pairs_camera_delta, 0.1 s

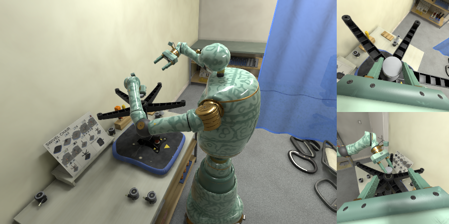R -60 -322 1260, -76 63 -19, -63 -62 47, 81. L -191 -124 1251, 7 19 98, 100 0 -7, 51. Base. Camera 1745, -5 -82 -57

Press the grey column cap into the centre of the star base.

R: position x=+0 y=+0 z=+0 | L: position x=+1 y=+10 z=+7 grip=-10 | base forward=+0 left=+0 turn_left=+0.0
